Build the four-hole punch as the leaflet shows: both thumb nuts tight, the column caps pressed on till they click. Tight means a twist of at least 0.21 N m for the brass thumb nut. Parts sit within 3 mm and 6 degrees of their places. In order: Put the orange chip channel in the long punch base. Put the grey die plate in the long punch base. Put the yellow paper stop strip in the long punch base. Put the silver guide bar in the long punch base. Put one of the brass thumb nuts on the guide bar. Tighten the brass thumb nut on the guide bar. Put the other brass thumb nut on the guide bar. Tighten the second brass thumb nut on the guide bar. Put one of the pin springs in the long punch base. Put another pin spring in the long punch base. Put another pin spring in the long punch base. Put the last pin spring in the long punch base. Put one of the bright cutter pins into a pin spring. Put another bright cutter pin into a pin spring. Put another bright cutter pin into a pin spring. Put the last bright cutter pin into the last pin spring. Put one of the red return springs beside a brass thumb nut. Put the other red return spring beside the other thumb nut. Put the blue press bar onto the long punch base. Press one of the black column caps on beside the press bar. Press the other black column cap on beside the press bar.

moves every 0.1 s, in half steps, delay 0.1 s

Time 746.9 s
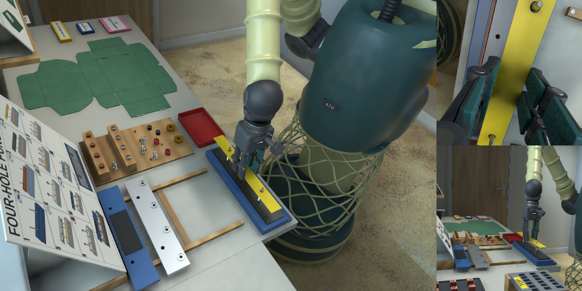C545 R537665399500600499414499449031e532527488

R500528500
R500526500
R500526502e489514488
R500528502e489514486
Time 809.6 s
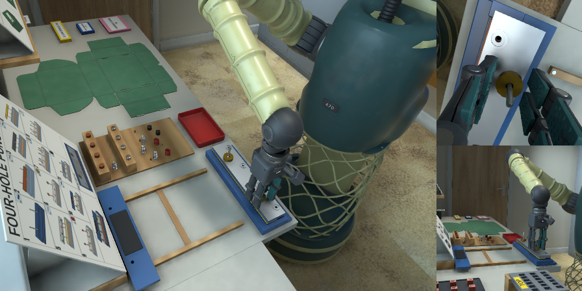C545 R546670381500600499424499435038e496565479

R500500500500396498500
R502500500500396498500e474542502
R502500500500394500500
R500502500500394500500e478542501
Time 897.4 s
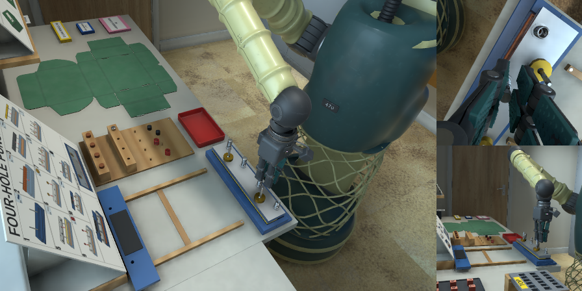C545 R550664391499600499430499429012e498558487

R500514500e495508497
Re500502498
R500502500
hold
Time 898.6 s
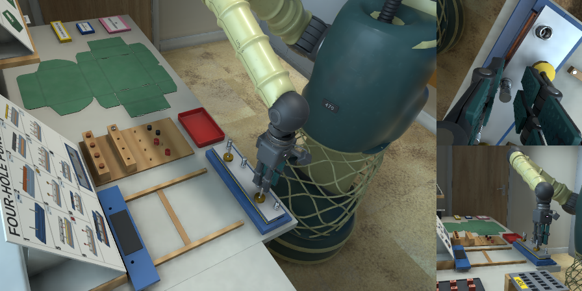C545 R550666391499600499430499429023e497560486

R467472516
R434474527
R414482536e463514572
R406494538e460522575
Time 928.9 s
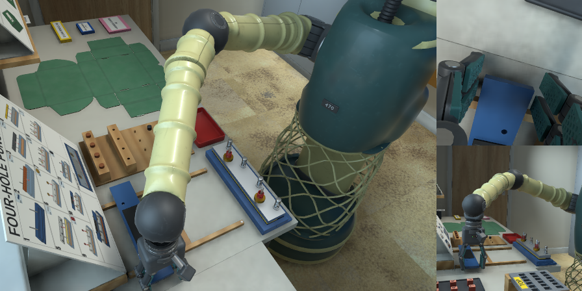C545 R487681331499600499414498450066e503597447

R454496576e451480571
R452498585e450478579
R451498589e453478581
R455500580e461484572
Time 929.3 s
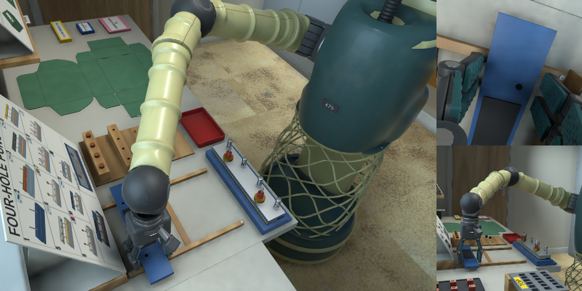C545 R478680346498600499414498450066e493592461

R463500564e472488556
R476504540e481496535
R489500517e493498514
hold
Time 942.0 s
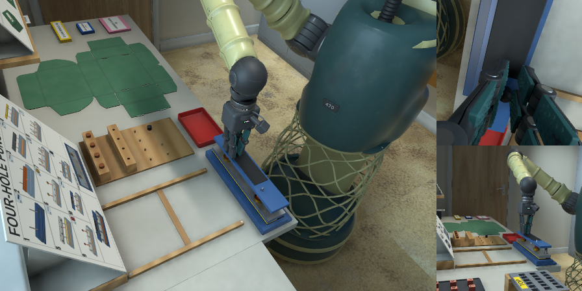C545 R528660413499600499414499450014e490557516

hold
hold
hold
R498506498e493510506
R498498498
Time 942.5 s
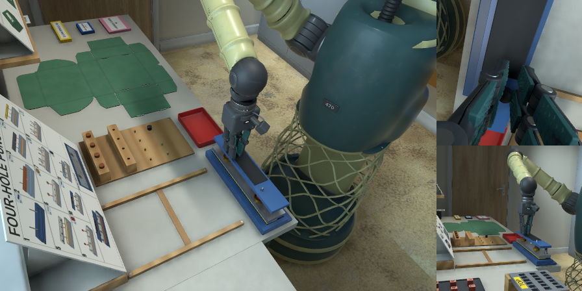C545 R528661413499600500414499450014e490557515

hold
R500498498
hold
hold
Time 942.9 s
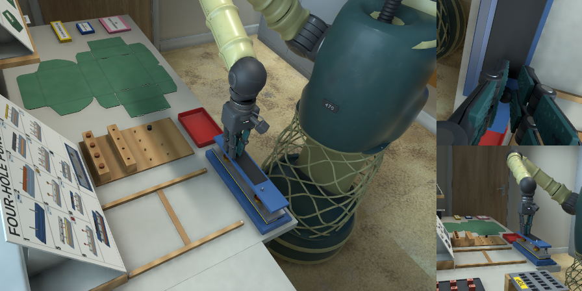C545 R528661413500600499414499450014e489558516

R500498498498500500514
R500498498498500500511
hold
R500498500
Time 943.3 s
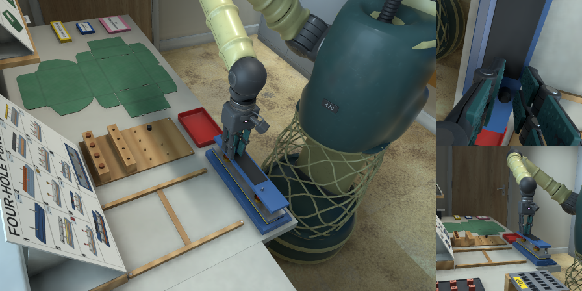C545 R528660412500600499414499450025e489558516

R500492500
R500480500
R486470509
R457462526e490504554
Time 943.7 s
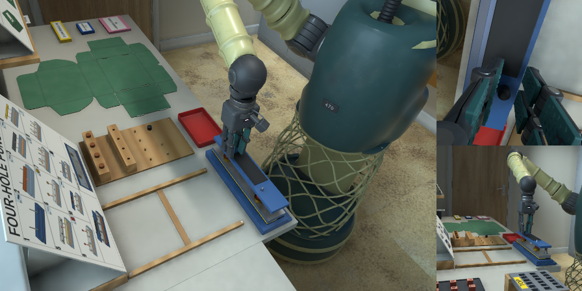C545 R528658412499600498414499450025e490557517

R430474543e480520572
R411498551e477530577
R407518552e476538575
R408522554e480540572
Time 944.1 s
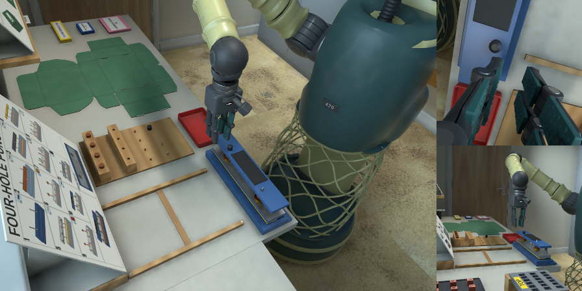C545 R514654421500600498414499450025e486560532

R408524554e483540570
R408524554e485540567
R408524554e488540562
R406524554e490542562
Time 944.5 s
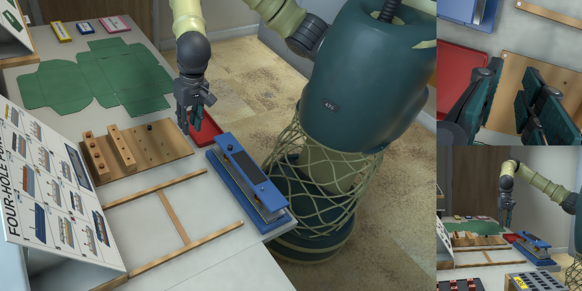C545 R494659433500600498414499450025e482570548

R410526553e492540555
R413528549e493538549
R425534542e494536536
R444542531e493530522
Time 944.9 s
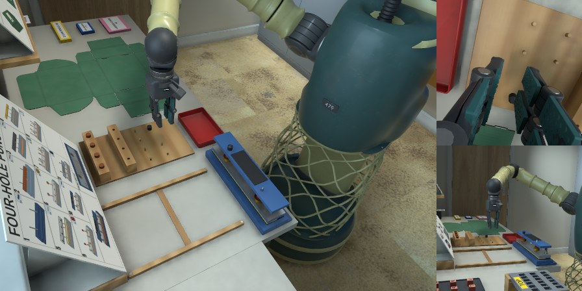C545 R474665444500600498414499450025e480579561

R469538517e494520510
R487518507
hold
hold
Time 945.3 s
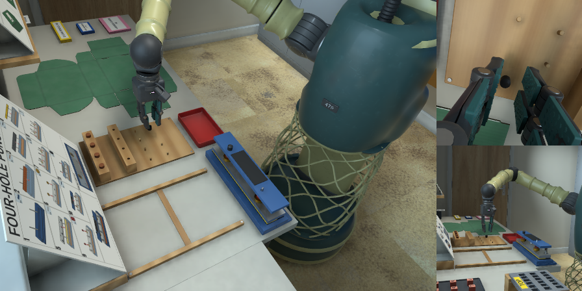C545 R465672449500600499414499450025e479584564

hold
R502500498
hold
R502498500
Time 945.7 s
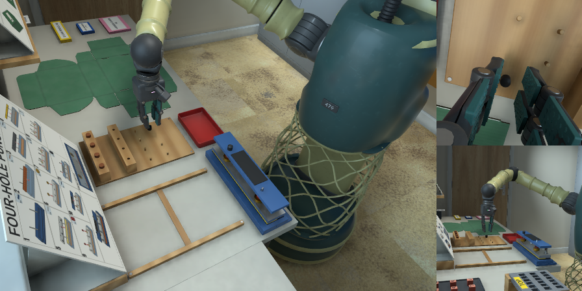C545 R465672449499600499414499450025e479584564

R502498500
hold
hold
R502522500
R502544500502500500500
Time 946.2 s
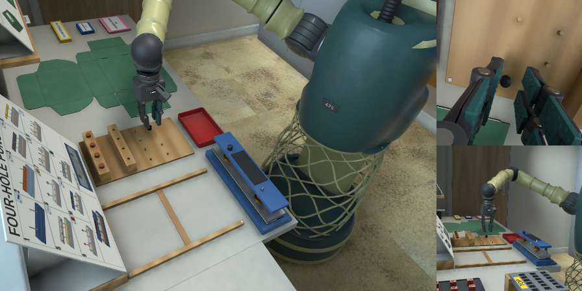C545 R466672449499600498414498450025e479584564

R502546500
R500532500
R502514500
R502504500
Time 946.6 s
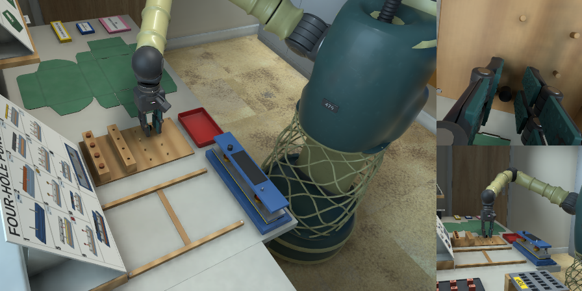C545 R466681449500600500414499450025e477585562

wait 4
R500498500
hold
hold
hold
R500500500500500500475
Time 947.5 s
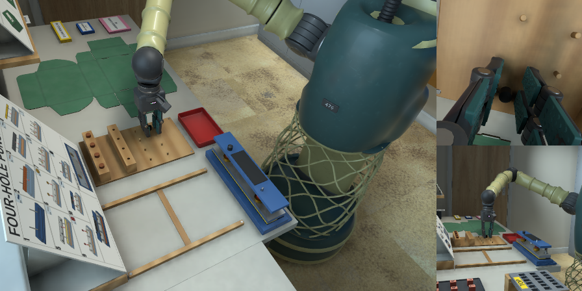C545 R466681449500600499414499450025e477585562

hold
hold
R502498500
hold
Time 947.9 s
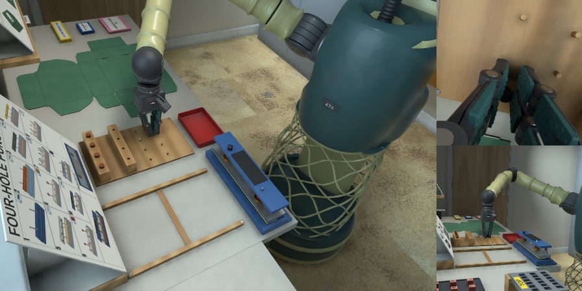C545 R466681449500600499414499450014e477585562

hold
R500496500
R500488500e499506506
R512470491
R530450477
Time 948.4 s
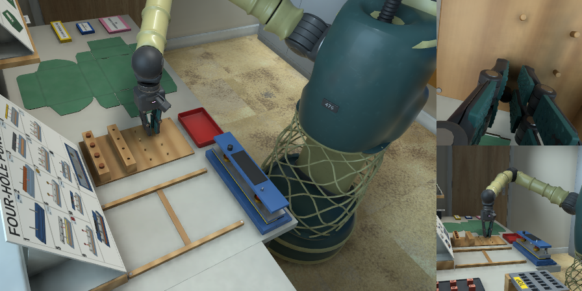C545 R466680449500600499414499450014e477586563

R550444458
R565458444e504462448
R572472438e504464437
R574478436e505464433
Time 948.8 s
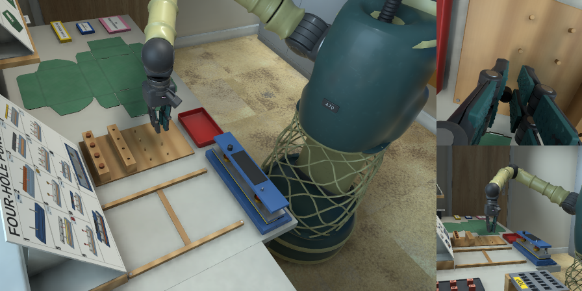C545 R475670441499600500414499450014e479579556

R576478436e507466431
R578482435e510466428
R578482435e512470426
R578480435e514470425
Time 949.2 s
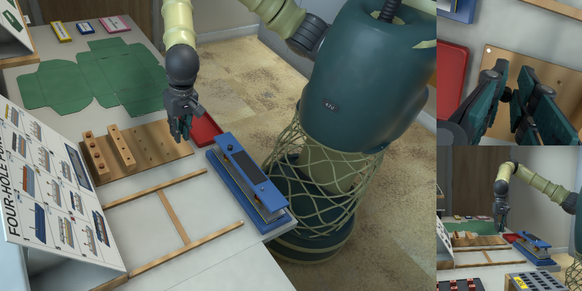C545 R492665427499600500414499450014e481570540

R576480436e518472424
R576480436e520474424
R575480434e523474423
R575480434e526474424
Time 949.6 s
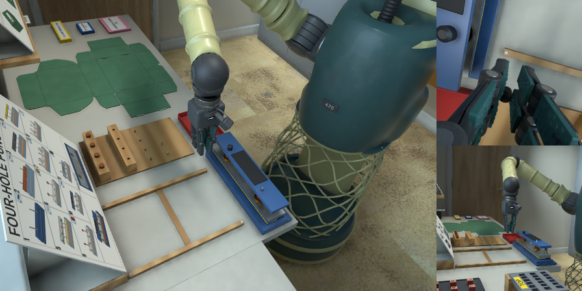C545 R508661413499600500414499450014e485564523

R576482436e528478424
R576482436e530480425
R576480436e532480425
R576480436e535482426
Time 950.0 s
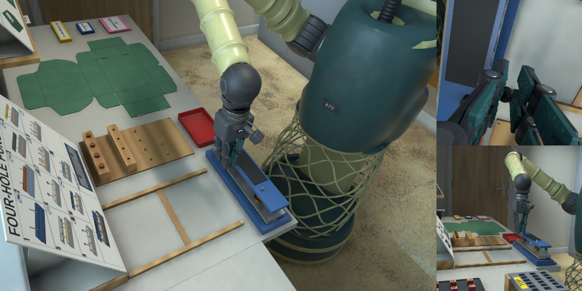C545 R525657398499600500414499450014e491558505

R576484438e536484426
R574488438e539488428
R563498445e534496435
R548516458e523504448
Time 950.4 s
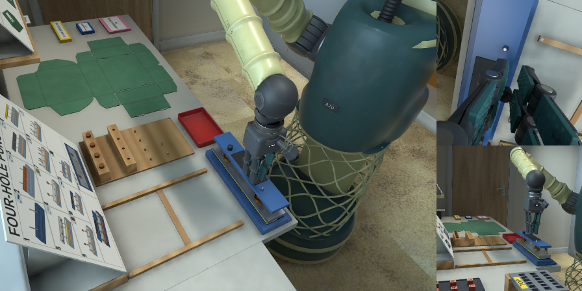C545 R541653384499600500414499450014e500555488

R527522475
R510512491
hold
hold
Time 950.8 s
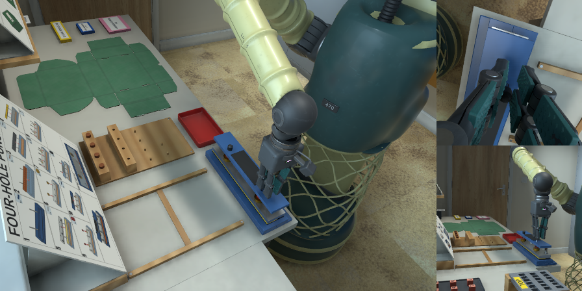C545 R548656378500600500414499450014e503555480

hold
R500506500
R500514502
R498518502
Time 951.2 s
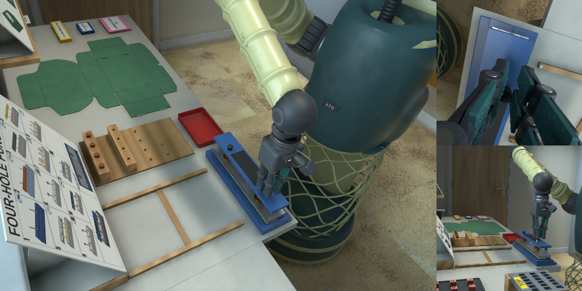C545 R548656378500600499414499450014e503555480

R498516500
R500512500498500500500
R500512500
R500510500
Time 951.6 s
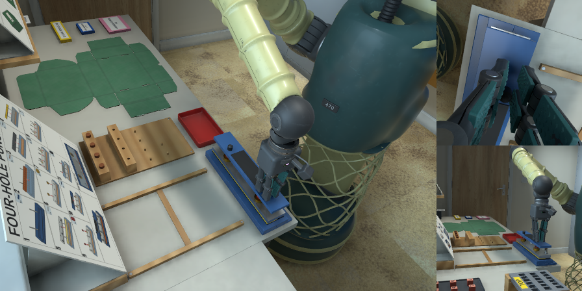C545 R548660378500600499414499450014e503556479

R500514500
R500514500
hold
hold
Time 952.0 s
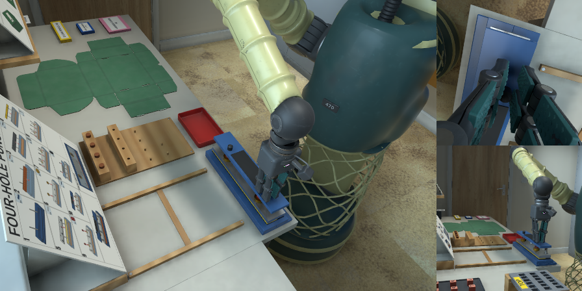C545 R548660378499600498414499450014e503556479

R500504500
R500498500e495506503
R500496500
hold
hold
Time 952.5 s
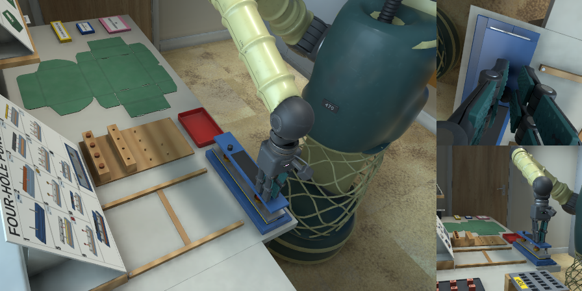C545 R548660378500600498414499450014e503557479

R500496500500500500526
hold
hold
hold
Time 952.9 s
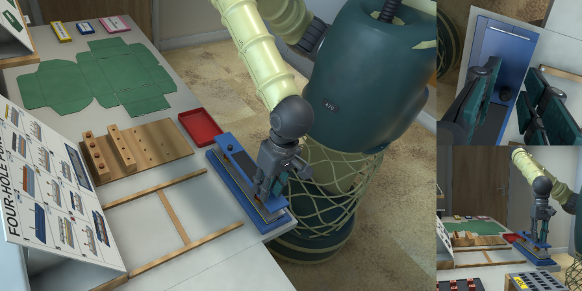C545 R548660378500600498414499450039e503557479

R500488500
R500464502
R502438502
R507420503e509474523
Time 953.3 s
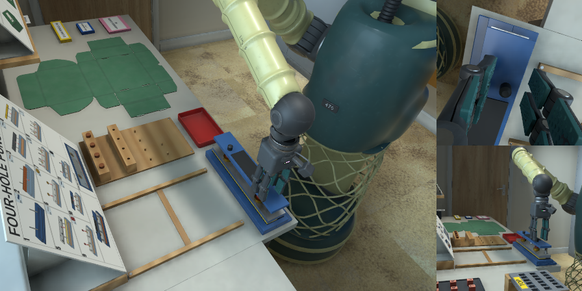C545 R548656378500600498414499450040e503555481

R519418510e512472524
R535422521e518464527
R545436527e521466522
R545454525e518472516
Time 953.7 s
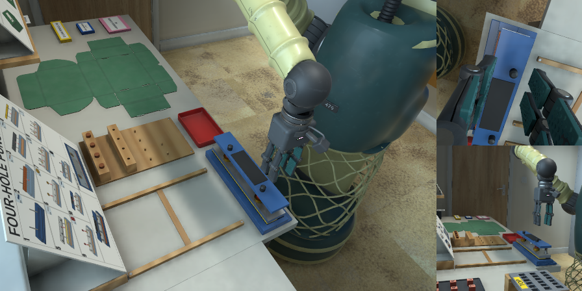C545 R552639381500600498414499450040e506548486

R531474518e512484509
R514492509502500500500
hold
R500500498
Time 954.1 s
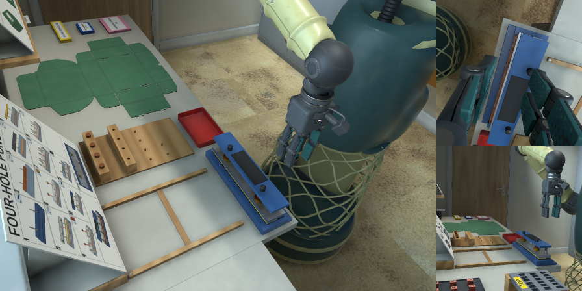C545 R559632385499600498414499450040e509544489

hold
R500500500
hold
hold
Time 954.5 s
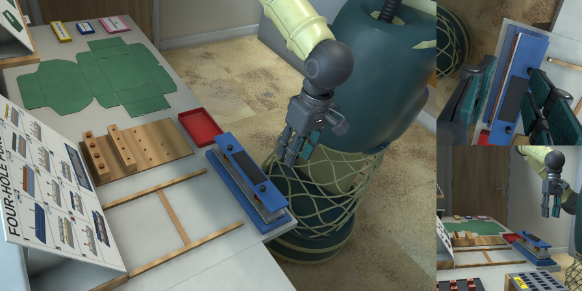C545 R559632385500600499414499450040e509544489

hold
hold
hold
hold
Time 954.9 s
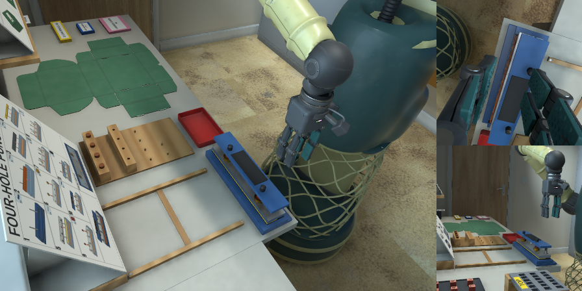C545 R559632385500600499414499450040e509544489

hold
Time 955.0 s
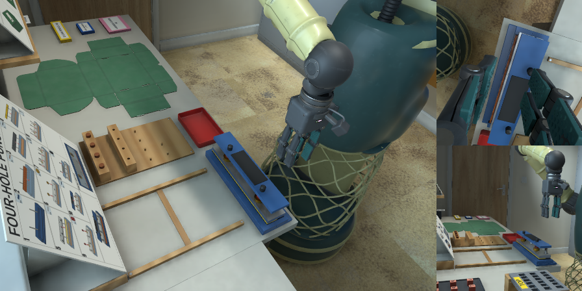C545 R559632385500600499414499450040e509544489

hold
hold
hold
hold
hold
hold
hold
hold
hold
hold
hold
hold
hold
hold
hold
hold
hold
hold
hold
hold
hold
hold
hold
hold
hold
hold
hold
hold
hold
hold
hold
hold
hold
hold
hold
hold
hold
hold
hold
hold
hold
hold
hold
hold
hold
R500500500
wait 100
done
